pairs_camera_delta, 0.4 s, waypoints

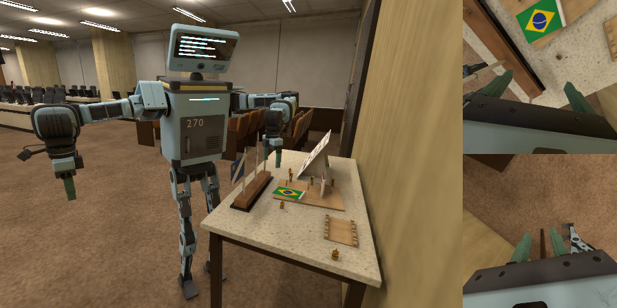R -493 120 673, -2 95 30, -59 -25 77, 38. L 193 35 1047, 3 95 32, 34 30 -89, 104. Base. Camera 568, 2 -95 -31

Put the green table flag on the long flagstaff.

R: position x=+0 y=+0 z=+0 | L: position x=+82 y=+65 z=+52 rotation rx=-1.0 ry=+27.5 rz=+8.5 grip=+6 | base forward=+0 left=+0 turn_left=+0.0
